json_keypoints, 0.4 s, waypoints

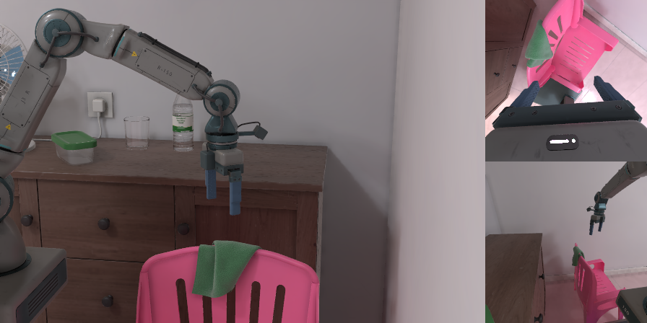R 137 -499 873, 0 -1 -100, -83 -56 0, 110. Camera -1379 -755 1385, 95 13 -27, 14 -99 0
{"arm": {"points": [137.0, -498.7, 993.3, 190.3, -462.7, 872.9, 83.2, -535.9, 873.6]}}

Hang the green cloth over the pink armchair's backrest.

{"done": true}
